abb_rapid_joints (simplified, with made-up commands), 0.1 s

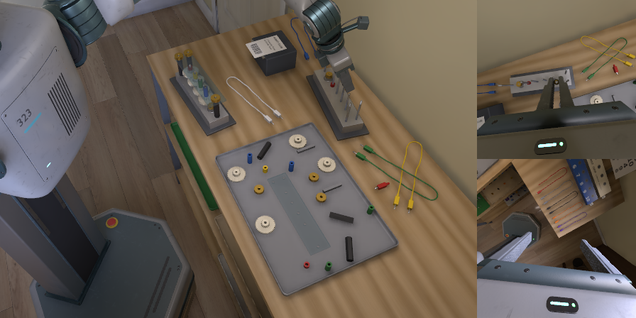R joints 22 131 -9 117 131 -87 15, 332 -501 1228, 0 0 -100, 0 -100 0, 128. L joints 106 58 -119 99 -109 66 76, 688 466 938, 37 20 -91, 48 -88 0, 13. Torso joints 698. Base. Camera 644 -458 1789, -17 57 -80, 97 26 -2
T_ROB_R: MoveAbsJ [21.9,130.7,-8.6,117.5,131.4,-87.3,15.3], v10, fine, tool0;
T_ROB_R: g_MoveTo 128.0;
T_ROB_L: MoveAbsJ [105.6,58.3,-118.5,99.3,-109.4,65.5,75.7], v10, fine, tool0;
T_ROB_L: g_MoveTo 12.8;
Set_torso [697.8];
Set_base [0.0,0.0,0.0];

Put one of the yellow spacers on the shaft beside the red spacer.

T_ROB_R: MoveAbsJ [21.8,130.7,-8.5,117.4,131.4,-87.3,15.2], v10, fine, tool0;
T_ROB_L: MoveAbsJ [105.8,64.9,-118.6,97.9,-109.2,63.9,68.0], v400, fine, tool0;
T_ROB_L: g_MoveTo 0.0;
Set_base [-0.1,0.0,0.0];
